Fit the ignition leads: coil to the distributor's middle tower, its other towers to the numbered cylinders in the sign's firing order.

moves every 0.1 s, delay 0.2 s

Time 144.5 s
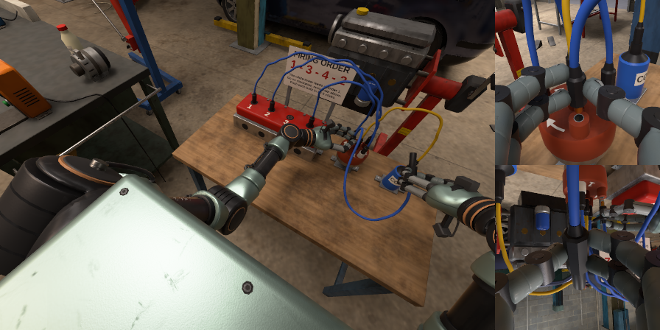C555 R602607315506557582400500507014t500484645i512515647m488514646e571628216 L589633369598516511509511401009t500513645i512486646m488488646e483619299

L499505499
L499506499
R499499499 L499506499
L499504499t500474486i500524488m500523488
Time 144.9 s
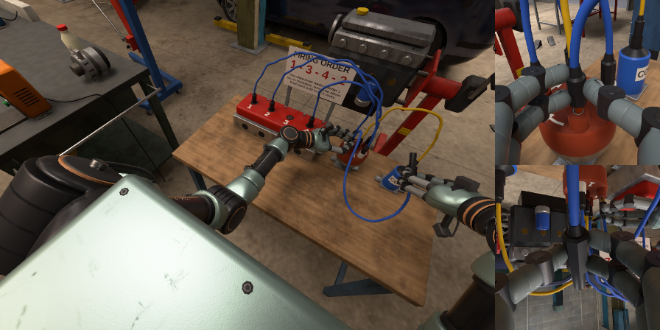C555 R602607315506557582400500507014t500484645i512515647m488514646e571628216 L589636369598516511509511401009t500513645i512486646m488488646e483619299

Lt500471483i500527486m500525486
Lt500468480i500530484m500528484
Lt500466479i500531483m500529483
L499503499
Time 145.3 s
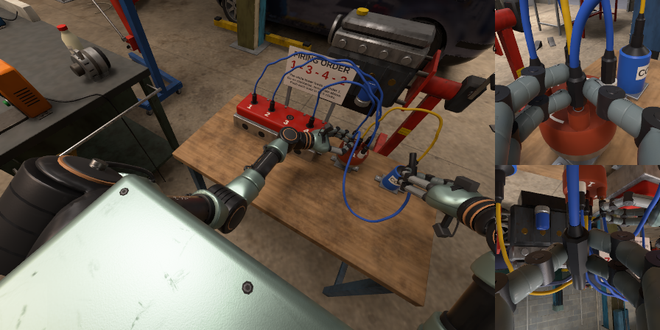C555 R602607315506557582400500507014t500484645i512515647m488514646e572628216 L589636369598516511509512401008t500512645i512486646m488488646e483619300

L499507499t500467479
L500511499
L500513499
L500515499
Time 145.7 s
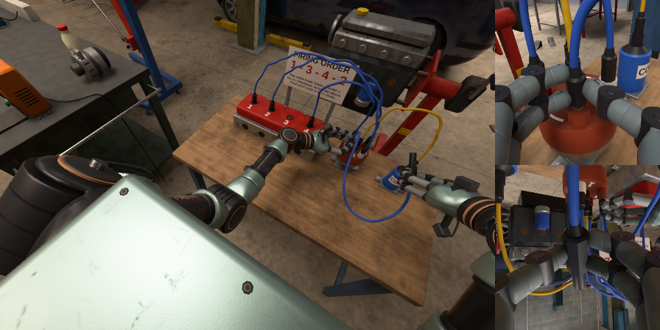C555 R602607315506557582400500507014t500484645i512515647m488514646e572628216 L589637369598516511509512401008t500512645i512486646m488488646e483619300

L500517499
L501519499t500465476i500530484m500528485
L500517499
L500518499
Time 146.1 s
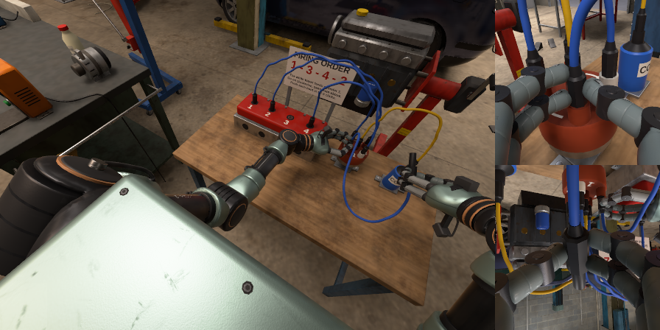C555 R602607316506557582400500507014t500484645i512515647m488514646e572628217 L590639370598514511509512401008t500512645i512486646m488488646e485618302

hold
L500517499
L499511499
L499505499
L499500499
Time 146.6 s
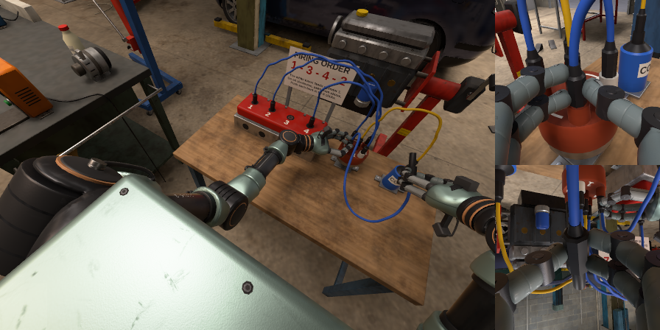C555 R603607316506557582400500507014t500484645i512515647m488514646e573628217 L591639370598514511509512401008t500512644i512486646m488488646e485618303

L498496499
L498496499
L499497499
L499501499
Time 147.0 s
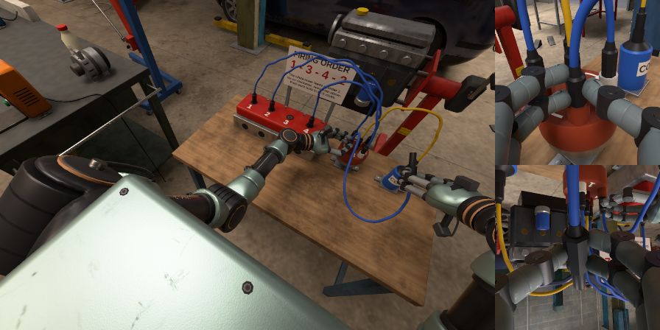C555 R602607315506557582400500507014t500484645i512515647m488514646e572628216 L589639369598516511509512401008t500512644i512486646m488488646e483619300

L499505499
L499504499
L499502499
L499501499
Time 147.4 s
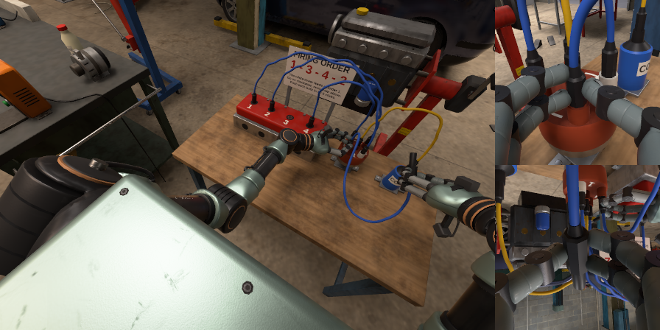C555 R602607315506557582400500507014t500484645i512515647m488514646e572628216 L589639369598516511509512401008t500512644i512486646m488488646e483619300

hold
Rt500525488i500476489m500479490
hold
Lt500473484i500523489m500522489
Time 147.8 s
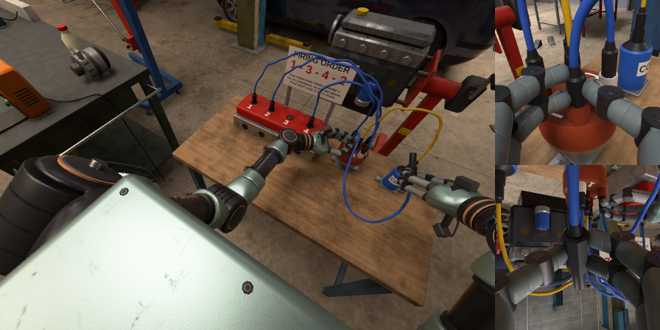C555 R602607315506557582400500507014t500484645i512515647m488514646e571628216 L589639369598516511509512401008t500512644i512486646m488488646e483619300

Lt500490496i500508497m500508497
L499500499t500501500i500499500m500499500
Lt500502500i500498500m500498500
L499499499t500503500i500497500m500497500
L499498499t500504500i500497500m500496500
L498496499t500510500i500492500m500490500
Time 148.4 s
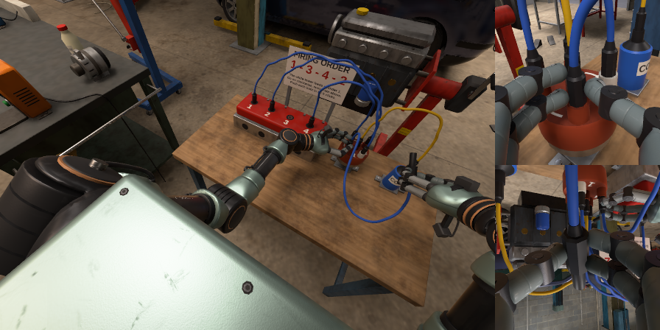C555 R602607315506557582400500507014t500483645i512515647m488513646e572628216 L589639369598516511509511401013t500515645i512483647m488485646e483619300

L489494498m500492500
L478492497502500501500i500495499
L466493494509502506500
L458494493517504512500t500501501
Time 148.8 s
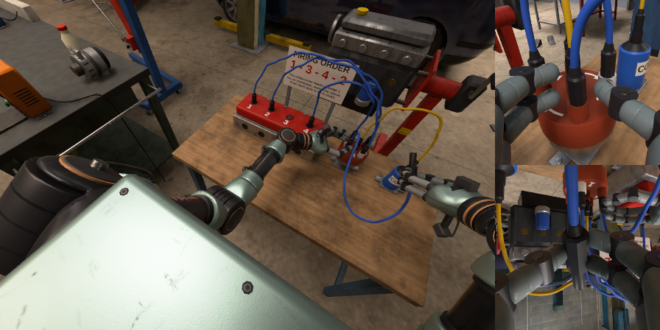C555 R602607315506557582400500507014t500483645i512515647m488513646e571628216 L586637368598517511509511401029t500523645i512476647m488477646e482620299

L455497492524506517500
L457499492528506521500
L459500491529507523500i500500501
L458500491528507524500
